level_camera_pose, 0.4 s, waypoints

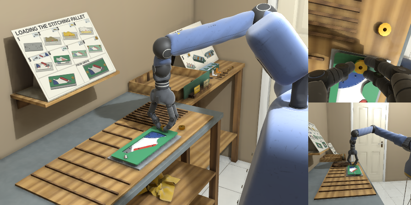R 14 765 1542, 0 100 -1, 90 0 -44, 17, tips 0 -21 176, 15 19 178, -15 18 178. Base. Camera 826, -1 39 92, 100 3 0
R503691635500600499590500456017t500500500i500500500m500500500 B500500500

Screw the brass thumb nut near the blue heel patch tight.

R504691636500600500535500406002t500508497i500493498m500494498
